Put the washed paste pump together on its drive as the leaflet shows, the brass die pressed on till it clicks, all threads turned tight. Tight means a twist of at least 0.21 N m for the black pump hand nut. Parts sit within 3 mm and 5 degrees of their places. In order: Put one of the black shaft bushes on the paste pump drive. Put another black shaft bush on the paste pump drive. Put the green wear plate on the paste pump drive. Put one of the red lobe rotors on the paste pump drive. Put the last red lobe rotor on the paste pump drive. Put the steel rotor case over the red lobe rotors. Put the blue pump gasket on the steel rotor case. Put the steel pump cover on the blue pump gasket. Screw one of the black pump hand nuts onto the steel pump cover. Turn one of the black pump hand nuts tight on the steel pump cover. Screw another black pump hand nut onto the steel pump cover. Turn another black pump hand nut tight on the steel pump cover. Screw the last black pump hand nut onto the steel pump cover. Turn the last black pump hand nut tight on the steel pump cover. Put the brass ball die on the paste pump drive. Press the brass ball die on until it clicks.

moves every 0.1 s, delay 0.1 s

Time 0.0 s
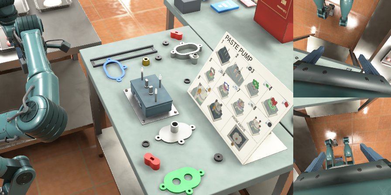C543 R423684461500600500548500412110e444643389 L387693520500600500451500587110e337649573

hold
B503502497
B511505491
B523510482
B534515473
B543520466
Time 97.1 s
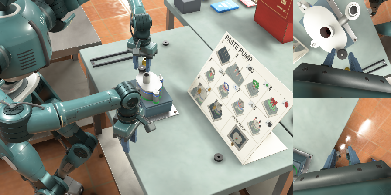C543 R488727443500600500455500411037e419668411 L498731544500600500403500526042e476666615

L500500500500445500500
L500500500500445500500
L500500500500444500500
L500500500500444500500e500497499
L500500500500445500500
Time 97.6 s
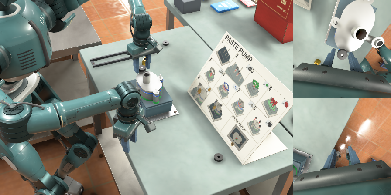C543 R488727443500600500455500411037e419668411 L498731544500600500430500429042e476665615

L500500500500445500500
L500501500500445500500e500497499
L500500500500445500500
L500499500500445500500
L500500500500444500500
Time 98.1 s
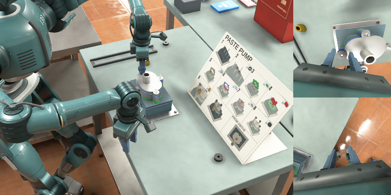C543 R488727443500600500455500411037e419668411 L498731544500600500516500401042e476664615

L500500500500444500500e500497499
L500500500500449500460
L500500500500468500460
L500501500500489500464
hold
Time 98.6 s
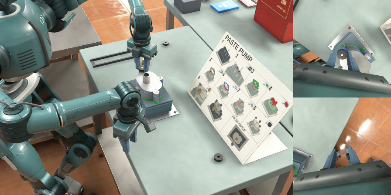C543 R488727443500600500455500411037e419668411 L497731544500600500582500443030e476663614

L500500500499500500500
hold
L500500500500500500500
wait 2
L501500500500523500500
L500500500500547500500e500500500
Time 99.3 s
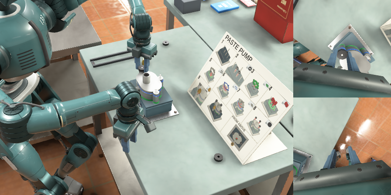C543 R488727443500600500455500411037e419668411 L497731544500600500580500440030e476663615

L500500500500555500500
L500500500500555500500
L500500500500555499500
L500500500500555499500e500499499
L500500500500555500500
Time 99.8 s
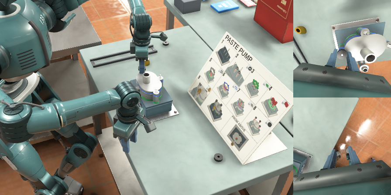C543 R488727443500600500455500411037e419668411 L497731544500600500490500401030e476664615

L500501500500555500500
L500501500500556500500
L500501500500556499500e500501500
L500501500500555499500
L501501500500555499500
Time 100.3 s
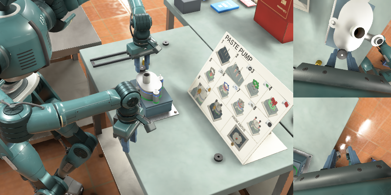C543 R488727443500600500455500411037e419668411 L497731544500600500409500459030e476665615

L501501500500555499500e500500500
L501501500500555499500
L501501500500556499500
L501501500500556499500
L501501500500555499500e499499502
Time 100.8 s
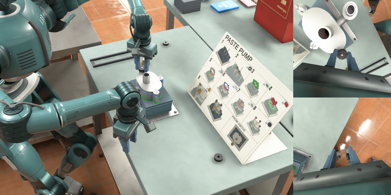C543 R488727443500600500455500411037e419668411 L497731544500600500419499558030e477666615

L501501500499555499500
L501501500499556499500
L501501500499556499500
L501501500499555500500e499500502
L501501500500555500500
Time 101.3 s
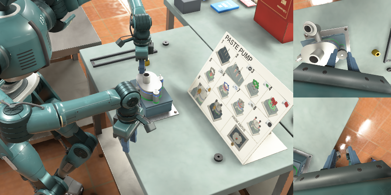C543 R488727443500600500455500411037e419668411 L497731544500600500510500599030e477667615

L501501500500555500500
L501501500499551500500
L501501500499532500500
L501501500500512500500
hold
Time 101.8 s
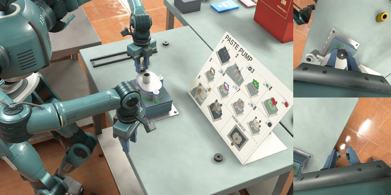C543 R488727443500600500455500411037e419668411 L497731544500600500579500562030e477667615

hold
L501501500500499500512
hold
hold
hold
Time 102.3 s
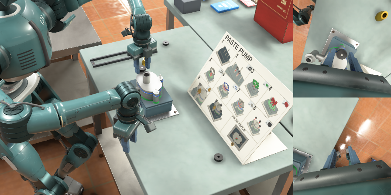C543 R488727443500600500455500411037e419668411 L498731544500600500579500562042e477667615

L499499500499496500500
L500499500499477500500e499495500
L500500500500456500500
L500500500500447500500
L500500500500445500500
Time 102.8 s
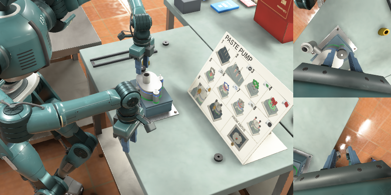C543 R488727443500600500455500411037e419668411 L498731544500600500535500594042e476666615

L500500500500444501500
L500500500500444501500e500498500
L500500500500445500500
L500500500500445500500
L500500500500445500500e500497499
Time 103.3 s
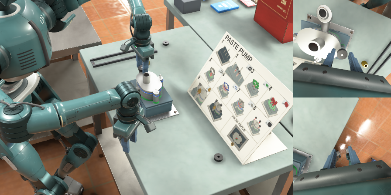C543 R488727443500600500455500411037e419668411 L498731544500600500445500583042e476666615

L500500500500445500500
L500500499500445500500
L500500500500444500500
L500500500500444500500e500497499
L500500500499445500500
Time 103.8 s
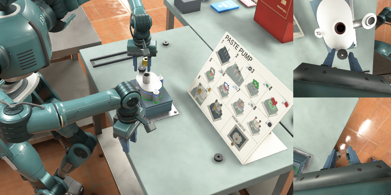C543 R488727443500600500455500411037e419668411 L498731544500600500401500483042e477665615

L500500500499445500500
L500500500500445500500e500498500
L500500500500445501500
L500500500500445500500
L500500500500444500500e500497499
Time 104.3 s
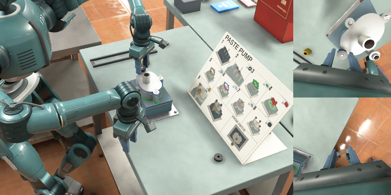C543 R488727443500600500455500411037e419668411 L498731544500600500455500411042e476665615

L500500500500444500500
L500500500500445501500
L500500500500445501500
L500500500500445500500e500495498
L500500500500449500460
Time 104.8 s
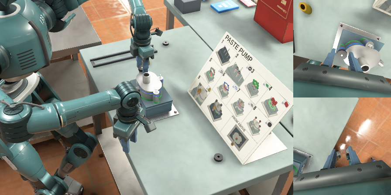C543 R488728443500600500455500411037e419668411 L498731544500600500564500423042e476663614

L500500500500468500460
L500500500500488500464
hold
L500500500500504500500
L500500500500524500500
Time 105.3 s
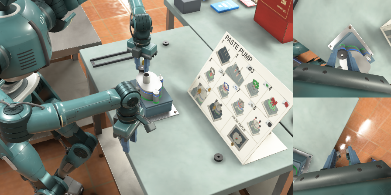C543 R488727443500600500455500411037e419668411 L497731544500600500582500443030e476663614

L500500500500546500500
L500500500500556500500
L500500500500557500500e500500500
L500500500500557500500
L500500500500557499500
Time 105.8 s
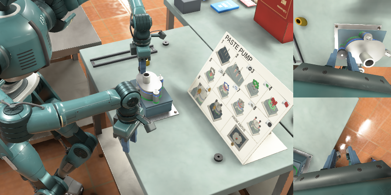C543 R488727443500600500455500411037e419668411 L497731544500600500509500400030e476664615

L500500500500557499500e500501500
L500500500500557500500
L500500500500557500500
L500500500500557500500e500500500
L500500500500557500500
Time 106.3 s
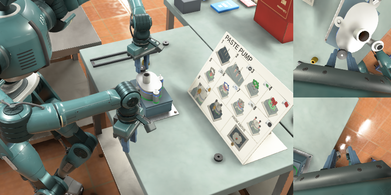C543 R488727443500600500455500411037e419668411 L497731544500600500411500455030e476665615

L500501500500557499500
L501500500500557499500
L501501500500557499500e500500500
L501501500500557499500
L501501500500557499500
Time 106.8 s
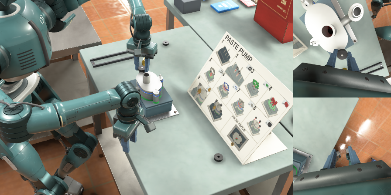C543 R488727443500600500455500411037e419668411 L497731544500600500418500557030e477666615

L501501500500557499500e499499502
L501501500500556499500
L501501500499547500500
L501500500499536500500
L501500500499521500500
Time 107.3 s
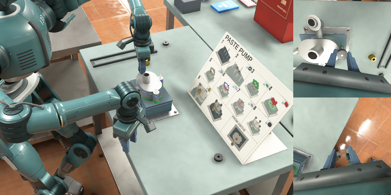C543 R488727443500600500455500411037e419668411 L497731544500600500488500599030e477666615

hold
hold
L501500500499501500516
hold
hold
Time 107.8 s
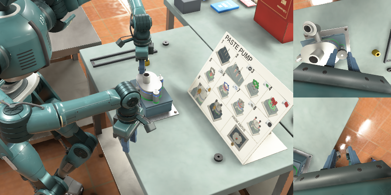C543 R488727443500600500455500411037e419668411 L498731544500600500500500600036e477666615

L500500500500501500500
L499499500
L500490500
L501481504500497500500
L507480521500486500500
